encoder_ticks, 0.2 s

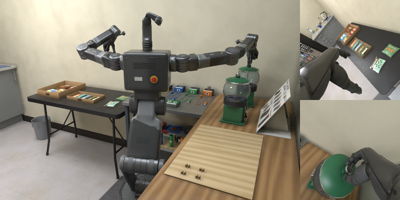R joints 103 72 -82 45 84 -71 -11, 479 -701 340, -1 0 -100, 95 -30 0, 25, tips 14 23 124, 24 63 126, 6 64 126, -10 40 66, -22 39 59. L joints 108 68 -79 106 65 -115 82, 428 428 404, 0 0 -100, -54 -84 0, 96, tips 15 12 123, 24 -104 125, 6 -106 125, -10 -40 66, -21 -39 60. Torso joints 389. Base. Camera -1524 -365 718, 92 21 -33, 22 -98 -2
3219,2863,1119,2560,3008,1239,1925,25,14,23,124,24,63,126,6,64,126,-10,40,66,-22,39,59,3281,2821,1150,3258,2782,739,2979,96,15,12,123,24,-104,125,6,-106,125,-10,-40,66,-21,-39,60,389,0,0,2048

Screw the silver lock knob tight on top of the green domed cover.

3227,2880,1085,2677,2829,1216,2300,8,16,39,120,22,56,123,6,58,123,-10,40,64,-21,39,57,3281,2821,1150,3258,2782,739,2979,96,15,12,123,24,-106,124,6,-106,125,-10,-41,65,-21,-39,60,389,0,0,2048
